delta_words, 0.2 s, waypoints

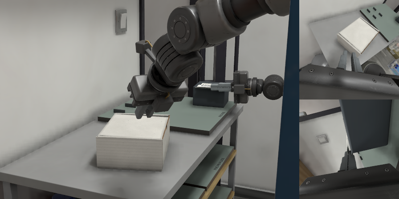R 236 322 1481, -94 7 33, 7 100 -2, 0. L -12 250 887, -30 70 65, 91 0 41, 14. Base. Camera 424, 0 24 97, 100 0 0

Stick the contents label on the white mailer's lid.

R up 25 near 1 ccw 1 open 1 L near 1 B500500500
